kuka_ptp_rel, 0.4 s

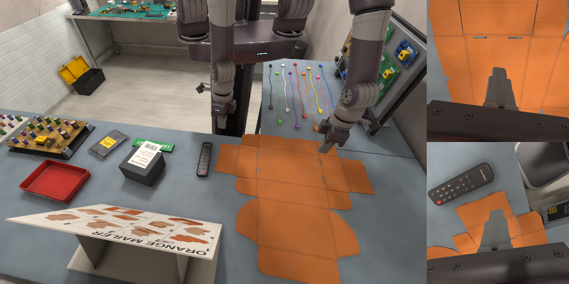R joints -17 31 34 109 0 6 -49, 356 -100 132, 1 0 -100, -92 40 0, 0. L joints 6 48 23 80 0 29 -120, 498 236 127, -1 0 -100, 91 -40 -1, 0. Torso joints 788. Base. Camera 909 -157 659, -66 3 -75, 6 100 -2

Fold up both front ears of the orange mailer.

R: PTP_REL {A1 0.05, A2 -0.09, A3 0.05, A4 0.12, A5 0.13, A6 -0.12, A7 -0.18}
R: GRIP(0.2)
L: PTP_REL {A1 -0.05, A2 -0.14, A3 0.06, A4 0.15, A5 -0.05, A6 -0.10, A7 0.10}
SET_base({forward 24.5, left 24.3, turn_left 8.77})
